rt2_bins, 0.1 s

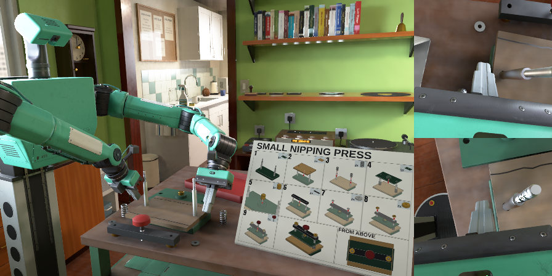R 420 52 62, -1 57 -82, 100 3 0, 0. L 692 62 63, 1 -57 -82, -100 -2 0, 0. Base. Camera 1169 -757 483, -49 85 -21, 87 49 -3

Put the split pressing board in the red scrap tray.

0 129 128 122 128 128 128 255 127 128 122 128 128 128 255 128 128 128
